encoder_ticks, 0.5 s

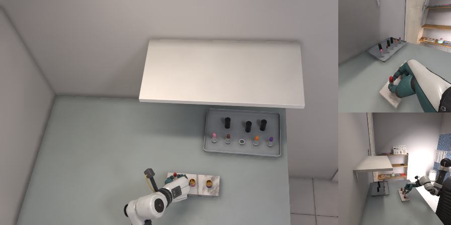R joints 23 1 113 -42 -97 99, 501 -362 92, 62 -12 -77, -22 -97 -3, 3, tips 17 34 124, 16 59 125, 6 45 63, -10 43 56, -22 42 51. Torso joints 241. Base. Camera -42 -217 1438, 51 -15 -85, -43 -90 -10
2314,2063,3338,1568,943,3174,3,17,34,124,16,59,125,6,45,63,-10,43,56,-22,42,51,241,0,0,2048

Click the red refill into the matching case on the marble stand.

2309,2064,3334,1570,948,3179,0,17,45,120,18,47,121,6,45,63,-10,43,56,-21,42,51,240,0,0,2048
